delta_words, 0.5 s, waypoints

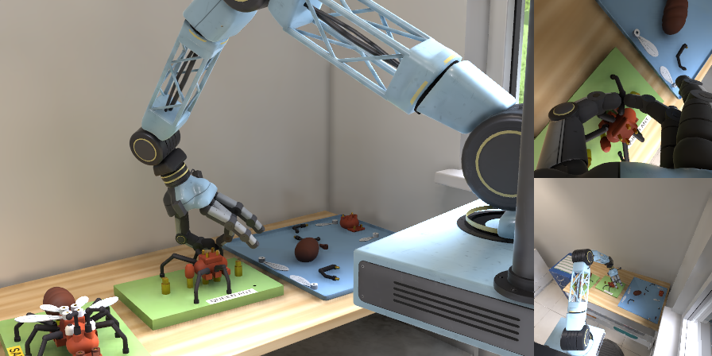R -120 496 1451, 43 89 15, 88 -37 -29, 3, tips 0 -15 158, 30 95 176, 0 11 160, -30 95 176. Camera 1361, 0 23 97, 100 2 0

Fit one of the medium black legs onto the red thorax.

R down 3 tipaway 0 close 3t500505497i500500500m500493497
